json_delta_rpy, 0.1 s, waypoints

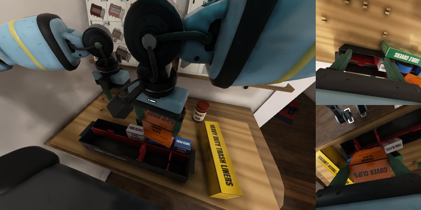R 359 75 240, 0 0 -100, 16 99 0, 92. L 461 272 196, 0 0 -100, 0 -100 0, 82. Base. Camera 199 25 477, 68 22 -70, 30 -95 0

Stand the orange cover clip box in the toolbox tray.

{"right": {"position": {"x": -37.7, "y": 1.6, "z": -16.7}, "rotation": {"roll": -0.1, "pitch": 0.2, "yaw": 7.4}, "grip": 0.75}, "left": {"position": {"x": 0.1, "y": 0.1, "z": 0.4}, "rotation": {"roll": 0.3, "pitch": 0.0, "yaw": 0.0}}, "base": {"forward": -0.6, "left": 0.1, "turn_left": 0.0}}
